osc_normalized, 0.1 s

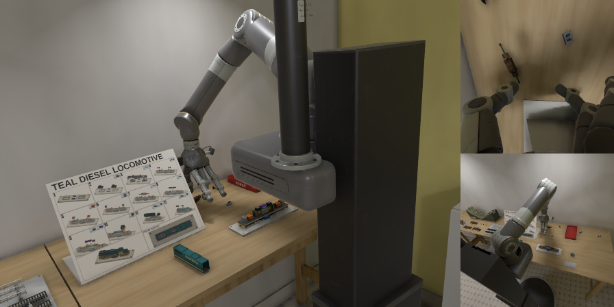R 641 33 72, -1 1 -100, -99 -13 1, 72, tips 0 -49 176, 30 124 157, 0 47 178, -30 125 157. Base. Camera -531 580 596, 82 -50 -29, -54 -84 -9

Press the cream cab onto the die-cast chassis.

[0.105, 0.099, -0.007, 0.000, 0.000, 0.000, 0.06, 0.000, 0.000, 0.000, 0.000, 0.000, 0.000, 0.000, 0.000, 0.000, 0.000, 0.000, 0.000, 0.000, 0.000, 0.000]
